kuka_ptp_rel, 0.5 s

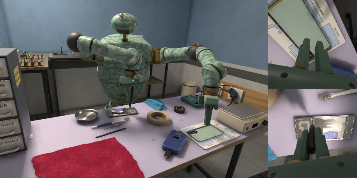R joints 129 6 -106 89 -99 92 -154, 525 26 89, 2 0 -100, 42 -91 1, 11. L joints 127 34 -124 57 -92 85 59, 711 343 71, 13 2 -99, 91 -40 11, 12. Torso joints 140. Base. Camera 1282 -34 419, -94 9 -34, 8 100 5

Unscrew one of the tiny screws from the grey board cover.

R: PTP_REL {A1 0.45, A2 -0.34, A3 0.25, A4 -0.85, A5 0.72, A6 0.77, A7 -1.74}
R: GRIP(0.0)
L: PTP_REL {A1 0.11, A2 0.14, A3 -0.01, A4 0.27, A5 -0.05, A6 -0.04, A7 0.14}
